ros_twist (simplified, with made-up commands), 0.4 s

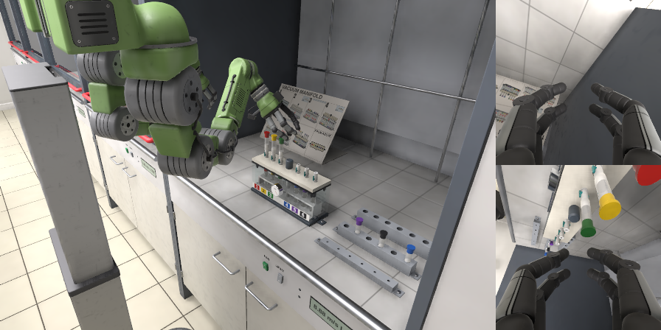R 569 -33 276, 37 -55 -74, 83 56 0, 26, tips 18 -21 146, 18 21 146, -18 21 146, -18 -21 147. L 510 445 269, 37 21 -91, -50 87 0, 36, tips 19 26 147, 18 -26 147, -18 -26 147, -18 26 147. Base. Camera -160 -802 695, 52 72 -46, 81 -59 -1

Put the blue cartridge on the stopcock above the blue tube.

right_twist: {linear: {x: 0.019, y: -0.216, z: -0.025}, angular: {x: 0.00, y: 0.00, z: 0.00}}
right_gripper: {position: 0.027}
right_thumb: {thumb_x: 0.000, thumb_y: 0.000, thumb_z: 0.000}
right_index: {index_x: 0.000, index_y: 0.000, index_z: 0.000}
right_middle: {middle_x: 0.000, middle_y: 0.000, middle_z: 0.000}
right_ring: {ring_x: 0.000, ring_y: 0.000, ring_z: 0.000}
left_twist: {linear: {x: 0.000, y: -0.001, z: 0.001}, angular: {x: 0.00, y: 0.00, z: 0.00}}
left_gripper: {position: 0.036}
left_thumb: {thumb_x: 0.000, thumb_y: 0.000, thumb_z: 0.000}
left_index: {index_x: 0.000, index_y: 0.000, index_z: 0.000}
left_middle: {middle_x: 0.000, middle_y: 0.000, middle_z: 0.000}
left_ring: {ring_x: 0.000, ring_y: 0.000, ring_z: 0.000}
cmd_vel: {linear: {x: 0.000, y: 0.000}, angular: {z: 0.000}}
